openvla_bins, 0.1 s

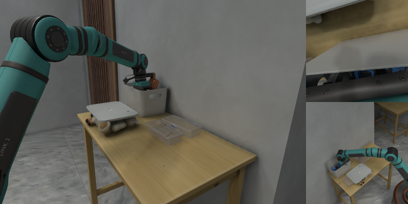R -59 1 1063, 8 98 20, -55 -12 83, 57. Base. Camera 370, 1 -96 -28

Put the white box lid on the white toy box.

128 110 122 131 121 120 61 128 128 128
